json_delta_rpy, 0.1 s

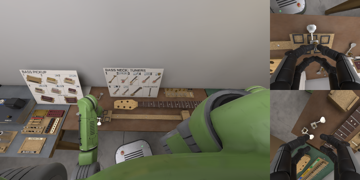R 159 -634 133, 1 0 -100, 94 33 1, 25, tips 18 -21 146, 18 21 147, -18 21 147, -18 -21 147. L 404 172 86, 16 9 -98, 29 95 14, 4, tips 18 11 146, 18 -9 145, -18 -5 146, -18 5 146. Base. Head -16 57. Camera 98 -22 781, 52 -15 -84, -28 -96 0

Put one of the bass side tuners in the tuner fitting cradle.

{"left": {"position": {"x": 0.3, "y": -0.1, "z": -1.4}, "grip": 0.00}}
